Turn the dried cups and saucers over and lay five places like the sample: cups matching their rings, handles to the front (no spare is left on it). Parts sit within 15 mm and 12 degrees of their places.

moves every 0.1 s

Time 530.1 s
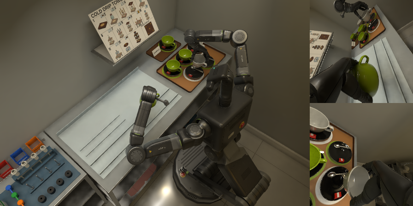C554 R584780546498597475596509528093t515491623i522605624m504594626r487592622l472594607e634720530 L494768447472596508471500404094t514508624i522398625m504401626r488402622l472394601e480764359

R499510501499499500500 L508492508504506498500
R498523503 L515486517509512495500
R497530504499499499500 L518484521511514494500
R497529503499498499500 L518484521511514494500
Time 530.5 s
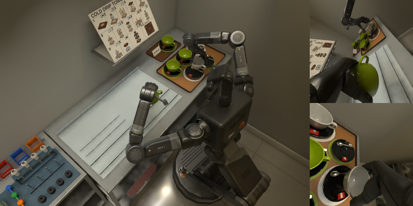C554 R583788547499596474595509529093t515491623i522605624m504594626r487592622l472594607e632724532 L498764453479595521459511409094t514508624i522398625m504401626r488402622l472394601e479765362

R497525502498498500500 L519484520511514494500
R498521502t501532502i498482504r500501500 L518484520511514494500t502478504i499513503
R499514501 L518484520511514494500
R501509500500500500500 L518485521511515494500
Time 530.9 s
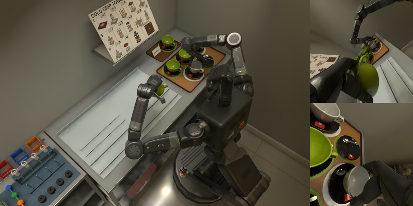C554 R581797548500596472595509531092t515492623i521604625m504594626r487593622l472594607e630729534 L506757463493592539443529423095t515509624i521397625m504401626r488402622l472394601e477768370

R501505500r500499500e496499499 L518485521511515494500
R501504500e497499499 L517485521511514494500
R501503499 L517485521511514494500t499478503
R501505499t501524503i499488503m500491500l501499501 L518485521510514494500
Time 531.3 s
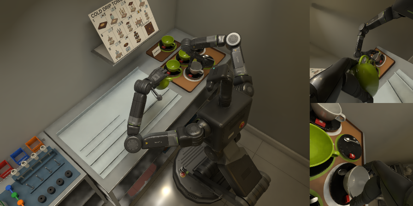C554 R581800548500596472595509531092t515492623i521604625m504594626r487592622l472594607e629729534 L513752473511584553432545442094t516509624i521397625m504401626r488402622l472394601e476773380

Rt500508502i500496501m500497500l500500501 L518485522510514494500e501510531
Rt500499500i500501500m500501500r500501500 L517486522511514494500
Rt500499500m500502500r500502500l500501499 L517486521511514494500
Rt500499500i500502499m500502500r500503500l500503499 L517485521511514494500
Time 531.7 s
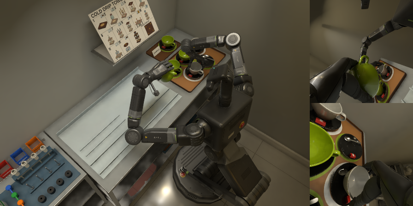C554 R581801548500596472595509531096t516488623i521606624m503595626r487593622l472593608e629729534 L521746483529574561427558465094t515509624i521398625m504402626r488402622l472394601e477778394

Rt500499500i500501500m500503500r500503500l500505498 L517485522511515494500
Rt500497499i500504498m500507500r500508500l499508497 L517486521510514494500
R501499499t499493497i500509495m500514497r500517497l500508496 L514489517508511495500
R501498499t499492496i500508495m501515496r500517496l500512492 L509492511505507497500
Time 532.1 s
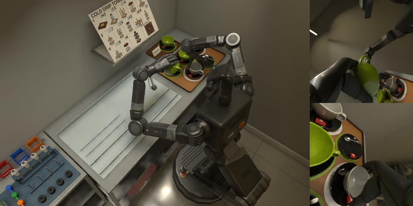C554 R581801548500596472595509531096t516485622i521610622m503603625r487602621l472599605e629729534 L528740492547561563427568489094t515509624i521398625m504402626r488402622l472394601e481782410

R501491498t500495497i500504497m501510496 L505495504503503499500t499477503
R501482498i499500500
R503471496i500499501
R504466494499500500500t500498498i500504497m500506496r501506496l499509493
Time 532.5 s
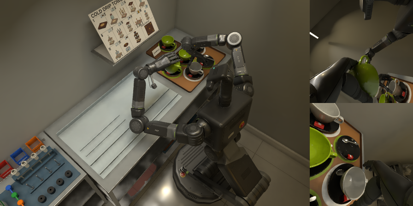C554 R582794548500596472595509531096t516480619i521614620m504613622r487613618l473606601e631727533 L529739493550559563428569493094t515509624i521398626m504402626r488402622l472394601e482783413

R502468492497501504500t500495497i500504497
R498474490494502508500t498496497
R493480488491503512500t499497498m500501499r500501499l499503497
R490485487489503514500t500499499l499503497
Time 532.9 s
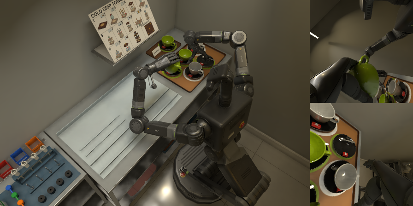C554 R580783544490593464594521527096t514476616i521618617m504619618r488619614l473613596e636724532 L529739493549559564428569492094t515509624i521398626m504402626r488402622l472394601e482783412

R489488486489503515500e513503502
R488489485489504516500e514502501
R488489485489504516500
R489489486488504516500
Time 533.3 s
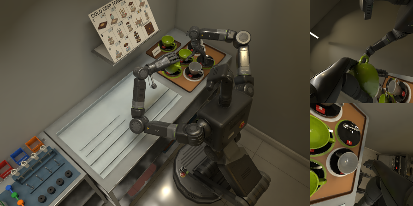C554 R574778537468581451588545517096t515476616i521618617m504618618r488619614l472613596e642725533 L529739493549559563428569492094t515509624i521398626m504402626r488402622l472394601e482783412

R489489486488503516500
R488490486489503515500
R488489485489504515500
R488489485489504516500
